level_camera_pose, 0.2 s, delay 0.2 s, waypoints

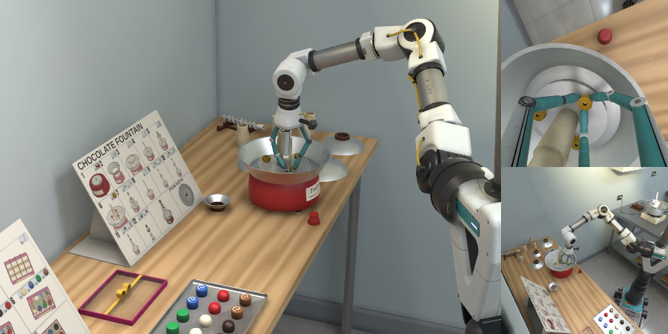R 112 953 2082, 2 99 15, -94 7 -34, 24, tips 0 -17 199, 16 9 199, -17 9 199. Base. Camera 1078, 0 42 91, 100 0 0
R528738770502599515406507466024t500500500i500500500m500500500 B500500500

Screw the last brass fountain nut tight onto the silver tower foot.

R528738770489599511476508403025t500499500i501500500m500501500
